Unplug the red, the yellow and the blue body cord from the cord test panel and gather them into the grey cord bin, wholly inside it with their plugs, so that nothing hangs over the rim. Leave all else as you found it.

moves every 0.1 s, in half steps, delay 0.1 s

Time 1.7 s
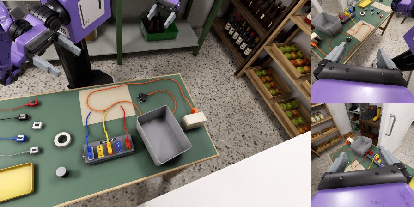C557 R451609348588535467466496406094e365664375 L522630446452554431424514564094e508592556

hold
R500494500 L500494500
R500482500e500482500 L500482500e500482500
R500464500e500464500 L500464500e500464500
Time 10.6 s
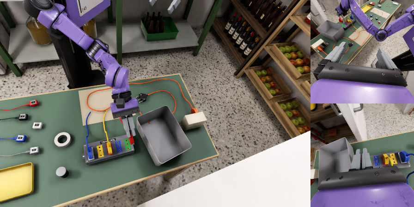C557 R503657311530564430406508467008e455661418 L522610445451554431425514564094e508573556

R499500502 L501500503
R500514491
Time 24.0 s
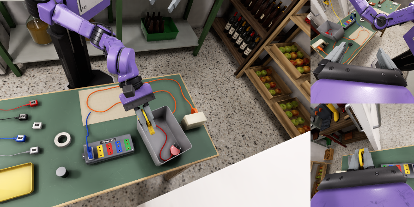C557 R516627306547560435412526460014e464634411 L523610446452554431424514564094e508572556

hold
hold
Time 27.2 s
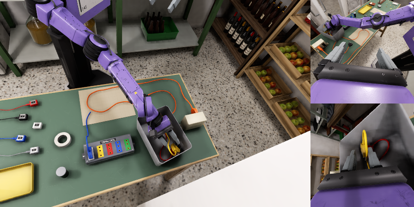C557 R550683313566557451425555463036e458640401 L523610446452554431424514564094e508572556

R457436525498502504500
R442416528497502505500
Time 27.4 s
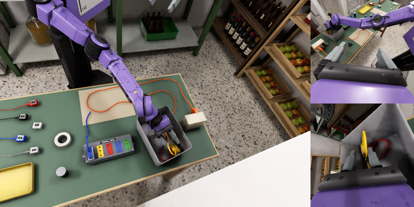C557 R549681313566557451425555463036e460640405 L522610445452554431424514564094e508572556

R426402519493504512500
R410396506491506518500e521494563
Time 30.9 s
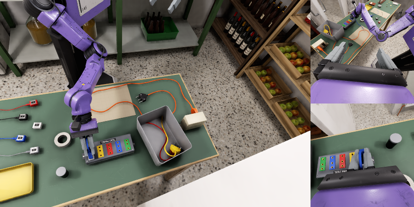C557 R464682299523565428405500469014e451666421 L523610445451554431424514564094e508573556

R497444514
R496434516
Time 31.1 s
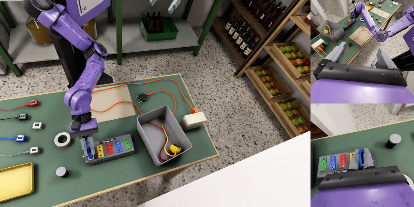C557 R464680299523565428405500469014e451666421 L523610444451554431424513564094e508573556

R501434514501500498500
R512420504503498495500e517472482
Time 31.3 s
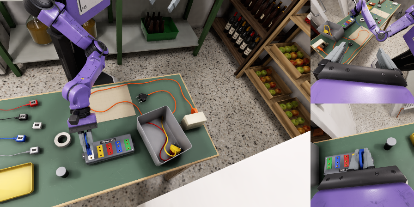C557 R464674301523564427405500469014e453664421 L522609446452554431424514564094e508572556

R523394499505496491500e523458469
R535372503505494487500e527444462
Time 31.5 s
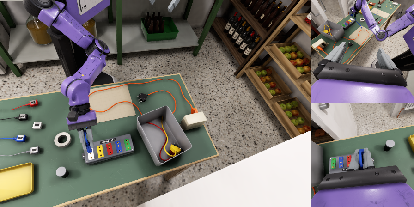C557 R465668301524564427405501469014e454662420 L523610446452554431424514564094e508572556

R553364508507492483500e531432462
R574368510506492480500e530428466
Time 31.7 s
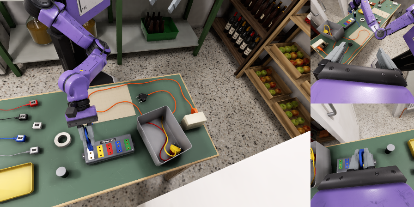C557 R468658301528564429406505468014e456659417 L523610445451554431424514564094e508573556

R598386507508490481500
R620408505508490481500
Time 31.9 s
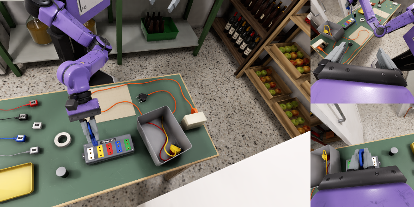C557 R473647302533564430407511466014e458653415 L522609446452554431424514564094e508573556

R633426505506490480500
R643438508506492480500
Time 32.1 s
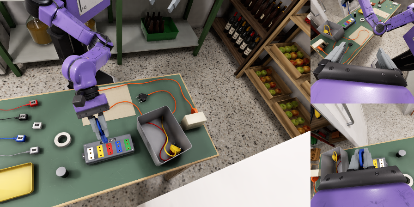C557 R483640302538564433408516464014e460647413 L522610446452554431424514564094e508573556

R646446510506492480500
R644452511505492482500e510450485
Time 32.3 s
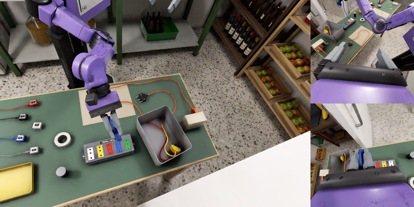C557 R494636303542563435410521462014e462643412 L523610446452554431424514564094e508573556

R629460510504492484500e505458482
R603468507503494486500
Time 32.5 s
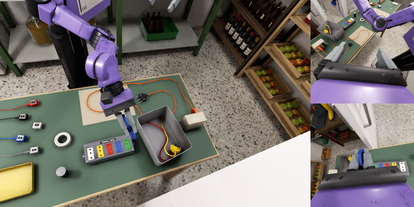C557 R505632303546562437412526461014e463638411 L523610446452554431424514564094e508573556

R572478505
hold
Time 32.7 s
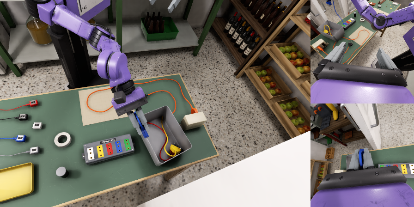C557 R513629304550561438413529459014e463635409 L523610446452554431424514564094e508573556

hold
hold
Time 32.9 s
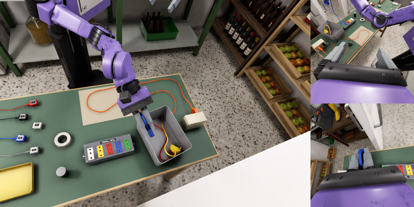C557 R516628304551560439414531459014e463633408 L523610446452554431424514564094e508573556

hold
hold
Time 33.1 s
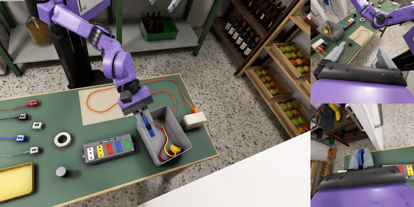C557 R517628304551560439414531459014e463633408 L523610446452554431424514564094e508573556

R514500503495496504500e504490505
R528498508490490510500e509480509
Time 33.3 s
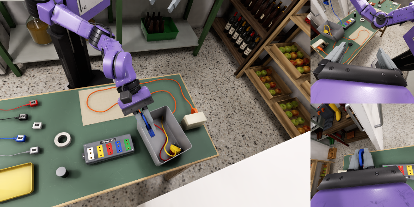C557 R517628304551560439414531459014e463633408 L523610446452554431424514564094e508573556

R550496513483482518500
R566496517477478526500
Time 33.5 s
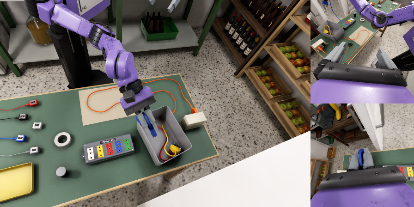C557 R518628304551560438414529457014e464632409 L522610446452554431424514564094e508572556

R577496521474474531500e504472500
R582496521471472532500e504470497
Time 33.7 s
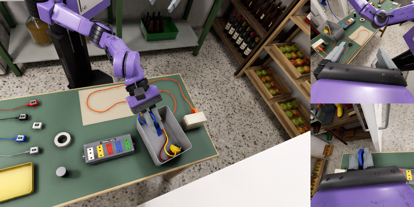C557 R524628306550560438416518449014e464630409 L522610446452554431424514564094e508573556

R584496522471470532500e504462493
R584496522471470532500e501456489
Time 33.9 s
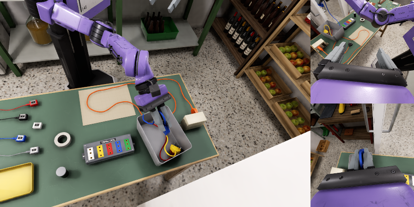C557 R531628307550560437419506442014e465628409 L523610446452554431424514564094e508573556

R580504520471470532500e498458487
R576516520470472534500e497462485
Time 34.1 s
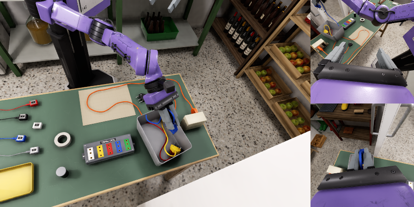C557 R537628309549560437424495436014e465625409 L523610446452554431424514564094e508573556

R566546517470474534500
R553576515470476534500
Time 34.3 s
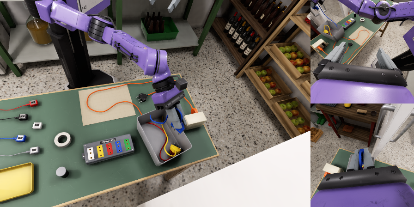C557 R543629310549559436430483431014e464621407 L522610446452554431424514564094e508572556

R534610509471480532500
R517634502475484530500
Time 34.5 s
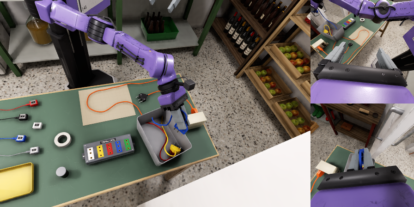C557 R547635312547558434436471429014e464621406 L523610446452554431424514564094e508573556

R504650500476488528500
R498650499479490527500
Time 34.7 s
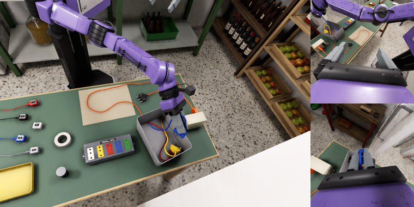C557 R549645312545558432442461428014e464625406 L523610446452554431424514564094e508573556

R489638499481492526500
R482620495486496522500
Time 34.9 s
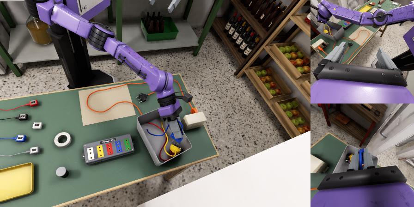C557 R549657312543557430448452429014e463631407 L523610446452554431424514564094e508573556

R471602491489498521500
R464590490494502520500
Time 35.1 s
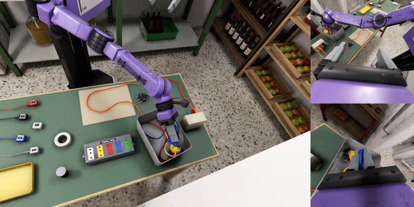C557 R547667311540556428452446431014e462635407 L523610446452554431424514564094e508573556

R462580491495502518500
R464572492496502516500
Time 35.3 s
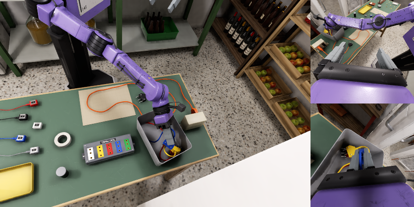C557 R544674310537557427454443432014e461638406 L523610446452554431424514564094e508573556

R469562495497502514500e495520502
R473552495498502512516e496510500
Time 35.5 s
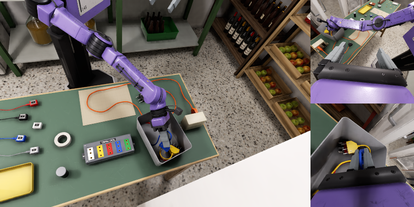C557 R542680310534558426457440433014e460641406 L523610446452554431424514564094e508573556

R483536498
R491520500
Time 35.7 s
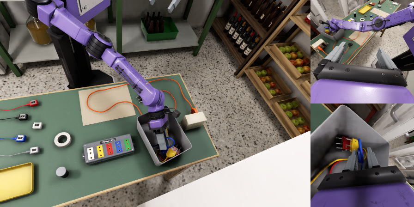C557 R540684309532558425458438433030e460642406 L523610446452554431424514564094e508573556

hold
R497502501
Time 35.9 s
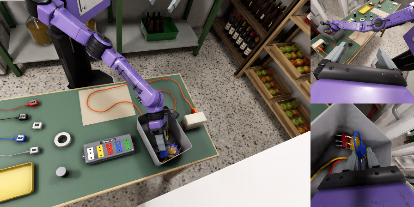C557 R539685309531559425459438434030e460642406 L523610446452554431424514564094e508573556

hold
hold
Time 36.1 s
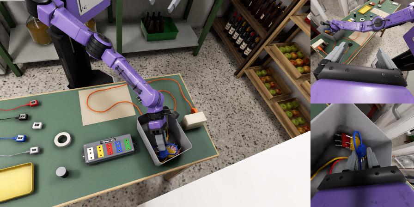C557 R539685309531559425459438434030e460642406 L523610446452554431424514564094e508573556

hold
R506480510
R512456520501500498500
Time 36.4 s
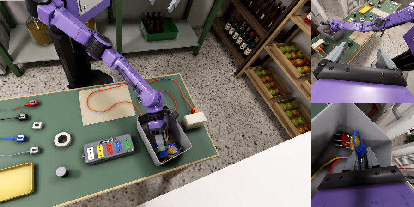C557 R539685309531559425459438434030e460643406 L523610446452554431424514564094e508573556

R510422528506500492500
R503398529512502486500
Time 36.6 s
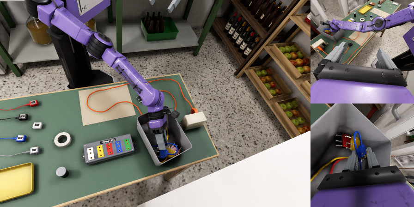C557 R539683310531559425459438433030e461642408 L522610446452554431424514564094e508573556

R487384520521502477500
R471382512529502470517
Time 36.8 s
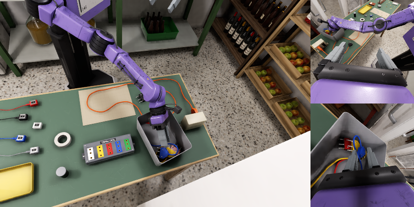C557 R540676313533560427457441432030e463641413 L523610446451554431424514564094e508573556

R448392504534502466500
R429404501536500463537
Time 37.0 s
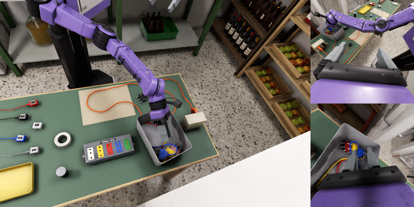C557 R539667314537562431452448429030e465637417 L523610446451554431424514564094e508573556

R412418498536500463500e513460527
R399426498536500463519e509464514
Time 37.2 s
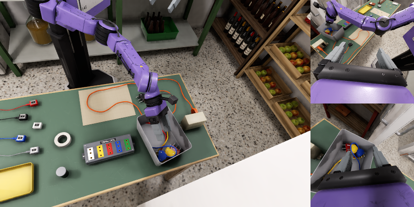C557 R534659314543564436448460425067e467633420 L523610446451554431424514564094e508573556

R391436496535500464500
R393442497534500466508
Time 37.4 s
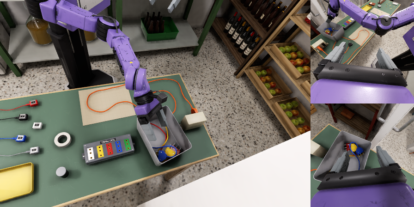C557 R527653314549565443444473421086e468630422 L523610446451554431424514564094e508573556

R407452496528502469500
R429464496521502477500
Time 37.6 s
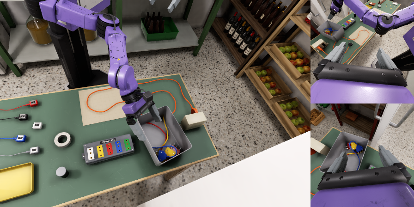C557 R518648314556565449442486420094e468627422 L522610446451554431424514564094e508572556

R456478497514502487500
hold
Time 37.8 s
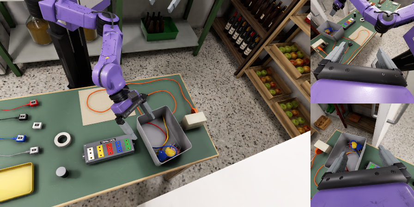C557 R511645314560564453441496419094e468625422 L522610446452554431424514564094e508572556

hold
hold
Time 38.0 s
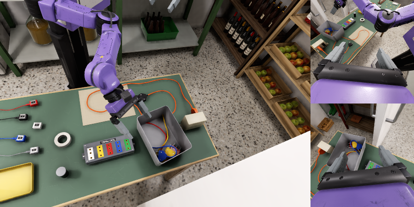C557 R509643313562564454441499419094e468624421 L522610446452554431424514564094e508572556

hold
hold
